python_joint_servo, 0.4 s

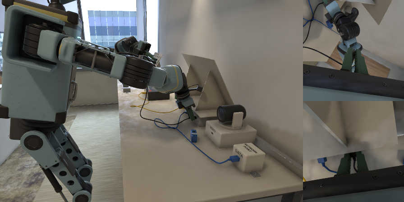R joints 86 28 -91 71 -122 61 -123, 634 -200 41, 39 -2 -92, -8 -100 -1, 15. L joints 82 29 -68 116 50 -44 -55, 474 -71 315, 43 -82 -37, 29 -26 92, 8. Torso joints 489. Base. Camera 199 -992 417, 26 91 -31, 96 -28 -1
right.servo_j([1.503, 0.491, -1.593, 1.239, -2.124, 1.061, -2.154])
right.gripper.move(0.015)
left.servo_j([1.424, 0.498, -1.179, 2.032, 0.881, -0.775, -0.968])
left.gripper.move(0.008)
torso.move(0.489)
base.move(0.000, 0.000, 0.000)

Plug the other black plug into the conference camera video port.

right.servo_j([1.503, 0.490, -1.593, 1.237, -2.124, 1.060, -2.154])
right.gripper.move(0.032)
left.gripper.move(0.000)
